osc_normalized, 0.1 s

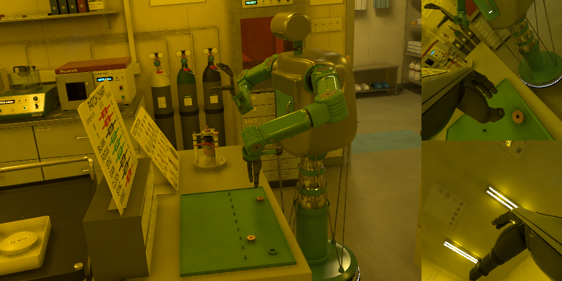R 377 -251 348, 93 0 36, -36 0 93, 96, tips 15 -12 123, 21 106 124, 4 106 125. L 418 406 75, 0 0 -100, 15 99 0, 34, tips 16 -22 124, 24 -71 125, 6 -71 125. Base. Camera 850 1747 702, -20 -93 -31, -97 23 -8

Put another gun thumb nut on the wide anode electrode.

[0.000, 0.000, 0.000, 0.000, 0.000, 0.000, -1.00, 0.000, 0.000, 0.000, 0.000, 0.000, 0.000, 0.000, 0.000, 0.000, -0.007, 0.053, -0.020, -0.002, -0.014, 0.033, 0.29, 0.000, 0.000, 0.000, 0.000, 0.000, 0.000, 0.000, 0.000, 0.000, 0.000, 0.000, 0.000]
